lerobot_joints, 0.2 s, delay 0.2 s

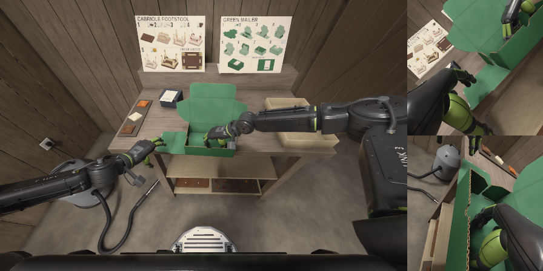R joints 94 33 -120 96 91 -24 -2, 491 -52 877, 2 0 -100, 44 90 1, 53, tips 10 14 123, 23 82 126, 6 82 125, -10 40 64, -22 39 58. L joints 49 74 -82 130 -2 -34 75, 430 204 902, 37 -16 -92, -82 40 -40, 92, tips 15 7 124, 24 -100 125, 6 -101 125, -10 -40 66, -21 -39 59. Torso joints 441. Base. Head 0 49. Camera 100 1 1408, 66 0 -75, 0 -100 0
{"right_j1.pos": 93.8, "right_j2.pos": 32.6, "right_j3.pos": -119.7, "right_j4.pos": 96.1, "right_j5.pos": 91.0, "right_j6.pos": -24.3, "right_j7.pos": -2.4, "right_grip.pos": 55, "right_thumb_x.pos": 9.8, "right_thumb_y.pos": 14.0, "right_thumb_z.pos": 123.5, "right_index_x.pos": 22.9, "right_index_y.pos": 82.4, "right_index_z.pos": 125.5, "right_middle_x.pos": 6.2, "right_middle_y.pos": 81.8, "right_middle_z.pos": 125.4, "right_ring_x.pos": -9.7, "right_ring_y.pos": 40.0, "right_ring_z.pos": 64.5, "right_little_x.pos": -21.7, "right_little_y.pos": 39.0, "right_little_z.pos": 57.9, "left_j1.pos": 49.0, "left_j2.pos": 74.5, "left_j3.pos": -82.2, "left_j4.pos": 130.2, "left_j5.pos": -1.7, "left_j6.pos": -34.1, "left_j7.pos": 74.7, "left_grip.pos": 96, "left_thumb_x.pos": 15.2, "left_thumb_y.pos": 6.6, "left_thumb_z.pos": 124.3, "left_index_x.pos": 23.8, "left_index_y.pos": -100.4, "left_index_z.pos": 124.8, "left_middle_x.pos": 5.9, "left_middle_y.pos": -100.9, "left_middle_z.pos": 124.7, "left_ring_x.pos": -9.7, "left_ring_y.pos": -40.0, "left_ring_z.pos": 66.3, "left_little_x.pos": -21.5, "left_little_y.pos": -39.1, "left_little_z.pos": 59.4, "t1.pos": 441.4, "forward.pos": 0.0, "left.pos": 0.0, "turn_left.pos": 0.0, "pan.pos": -0.1, "tilt.pos": 48.7}

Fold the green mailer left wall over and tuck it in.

{"right_j1.pos": 92.1, "right_j2.pos": 32.4, "right_j3.pos": -119.6, "right_j4.pos": 95.2, "right_j5.pos": 91.3, "right_j6.pos": -24.0, "right_j7.pos": -3.8, "right_grip.pos": 57, "right_thumb_x.pos": 15.1, "right_thumb_y.pos": 12.7, "right_thumb_z.pos": 124.4, "right_index_x.pos": 23.4, "right_index_y.pos": 81.6, "right_index_z.pos": 125.9, "right_middle_x.pos": 6.4, "right_middle_y.pos": 81.7, "right_middle_z.pos": 125.6, "right_ring_x.pos": -9.7, "right_ring_y.pos": 39.9, "right_ring_z.pos": 64.6, "right_little_x.pos": -20.7, "right_little_y.pos": 39.0, "right_little_z.pos": 58.8, "left_j1.pos": 42.1, "left_j2.pos": 76.2, "left_j3.pos": -80.3, "left_j4.pos": 132.8, "left_j5.pos": -14.9, "left_j6.pos": -37.9, "left_j7.pos": 85.8, "left_grip.pos": 97, "left_thumb_x.pos": 15.2, "left_thumb_y.pos": 6.6, "left_thumb_z.pos": 124.3, "left_index_x.pos": 23.6, "left_index_y.pos": -100.1, "left_index_z.pos": 125.6, "left_middle_x.pos": 5.8, "left_middle_y.pos": -100.7, "left_middle_z.pos": 124.7, "left_ring_x.pos": -9.8, "left_ring_y.pos": -40.0, "left_ring_z.pos": 66.4, "left_little_x.pos": -21.0, "left_little_y.pos": -39.0, "left_little_z.pos": 59.4, "t1.pos": 442.9, "forward.pos": -0.1, "left.pos": -0.1, "turn_left.pos": 0.0, "pan.pos": 0.0, "tilt.pos": 48.6}
